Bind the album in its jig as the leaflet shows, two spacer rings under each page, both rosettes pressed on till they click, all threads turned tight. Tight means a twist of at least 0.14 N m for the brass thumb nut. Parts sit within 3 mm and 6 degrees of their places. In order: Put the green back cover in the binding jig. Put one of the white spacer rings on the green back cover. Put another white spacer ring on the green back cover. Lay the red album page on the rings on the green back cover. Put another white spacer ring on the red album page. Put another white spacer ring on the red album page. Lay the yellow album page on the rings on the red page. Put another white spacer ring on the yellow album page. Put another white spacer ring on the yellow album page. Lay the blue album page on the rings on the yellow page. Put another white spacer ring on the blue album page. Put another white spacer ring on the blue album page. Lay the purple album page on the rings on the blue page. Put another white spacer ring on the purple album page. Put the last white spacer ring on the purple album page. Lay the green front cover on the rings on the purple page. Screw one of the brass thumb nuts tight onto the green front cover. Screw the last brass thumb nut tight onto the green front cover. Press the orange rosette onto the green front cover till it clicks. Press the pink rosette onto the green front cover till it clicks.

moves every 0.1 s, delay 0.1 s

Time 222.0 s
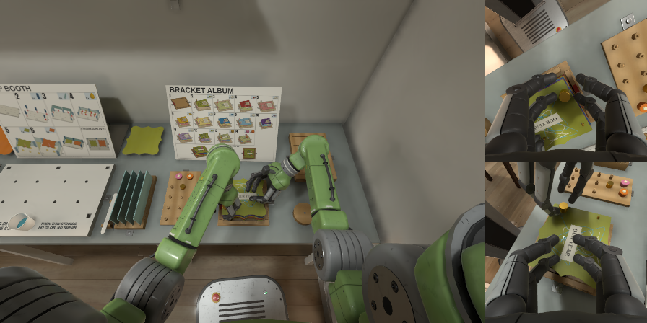C557 R508678329433571476466499594020t519482647i518518647m482519647r482481647e547618268 L481679316494599487408499539028t518522647i518478647m482478646r482522647e454624253 E495557

Rm500498499 L507500499500442499500e497496497
L507499501500442500500
Rr500501500 L507500503500441500500
Rm500498500 L506500504500441500500
L505500506500441500500
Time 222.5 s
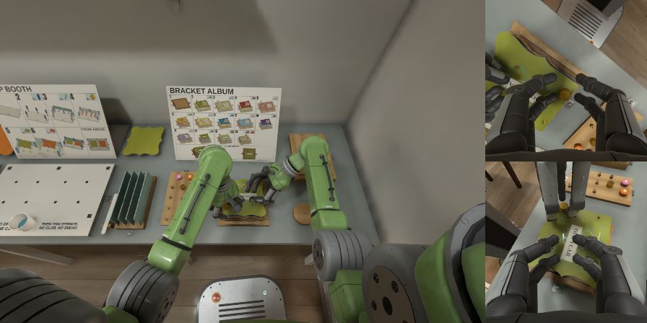C557 R508678329433571476466500594020t519482647i518518647m482518646r482481646e547618268 L486680316509599489424500435028t518522647i518478647m482478646r482522647e453621252 E495557

L503500507500442500500
L502500507501442500500e496503490
L500500507501441500500e496505490
Rr500501501 L499500507500441500500e497502491
L498499507500441500500e498502493
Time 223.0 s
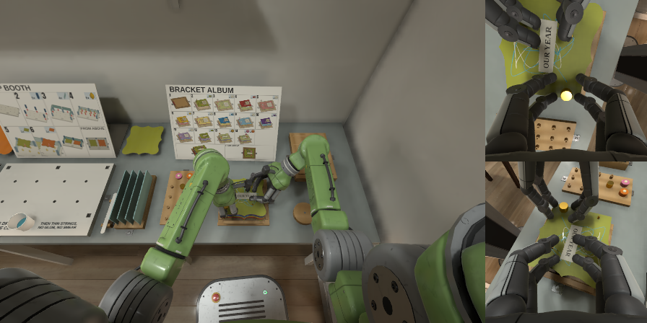C557 R508677329433571476466499594020t519482647i518518647m482518646r482481646e547618268 L487679320513599503524500403028t518522647i518478647m482478646r482522647e451619247 E495557

L496500506501442500500e498502494
Rr500501501 L494501505501442500500e499499495
Rm500499500 L493501504500441500500t500496500i500503500m500503500r500496500e500501498
Rm500499500 L493502502500441500500t500494500i500505500m500505500r500494500e501501500
Rm500499500 L494502501501447500500i500505500r500494500e502499501
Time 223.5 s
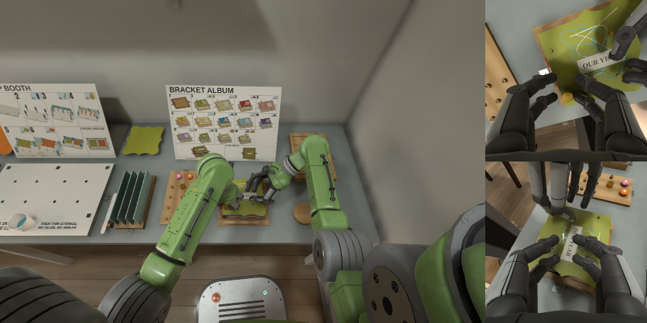C557 R508677329433571476466499594020t519482647i518518647m482518647r482482647e547618268 L484679324503599513598500478024t518520647i518479647m482479646r482520647e451619245 E495557

Rm500499500 L496501500500468500500t500496500i500505500m500505500r500500499
Rm500499500 L498501500500489501500t500498499i500502499m500502499r500497499
Rm500499500 Lt500495498i500507497m500508497r500490497
Rm500499500 Lt500491496i500514494m500514494r500483494
Rm500500499 L500501500500506500500t500486494i500519491m500521491r500476490
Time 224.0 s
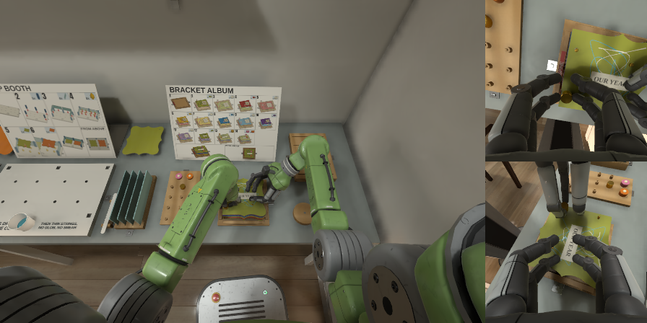C557 R508678329433571476466499594020t519482647i518518647m482518647r482482647e547618268 L482680324497599514598500518009t518512645i518487645m482484646r482517646e451619245 E495557

Rm500500499 L503501499500527500500t500488494i500517492m500523489r500474488
Rm500501500 L506501498500548500500t500493497i500510496m500520491r500476490
Rm500500501 L507501497500558500500t500501500i500500501m500510496r500486495
Rm500500501 L506501495499560500500t500508503i500490504m500501500r500496499
L505501494499560500500t500508503i500490504m500501501r500497500
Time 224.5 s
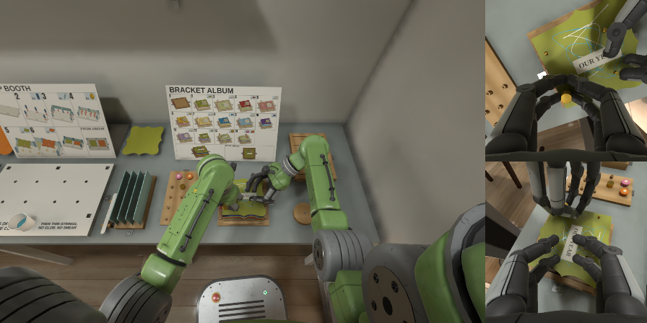C557 R508678329433571476466500594020t519482647i518518647m482518646r482482647e547618268 L485680323507599513586500450000t518508644i518494642m482485646r482517646e450621245 E495557

L504501494500560500500m500502501
Rr500501500e500501499 L502501493500560500500t500502501i500497502m500503501r500496500e501508506
L500501492500560500500t500500501r500495500
L499502492499560500500m500503500r500494500
L499502493499560499500r500494499
